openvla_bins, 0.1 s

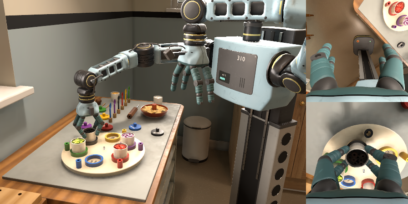R -259 122 1109, -2 94 33, 85 -16 51, 33, tips 18 -24 130, 19 25 131, -19 26 130, -19 -26 131. L 108 -28 776, -2 94 33, -46 -30 83, 112, tips 19 66 131, 19 -66 131, -19 -66 131, -19 66 131. Base. Camera 561, 2 -94 -33

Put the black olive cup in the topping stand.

128 128 128 128 127 128 45 128 125 128 128 132 129 128 132 128 128 124 129 128 128 128 128 128 128 255 128 128 128 128 128 128 128 128 128 128 128 128 128 128 128
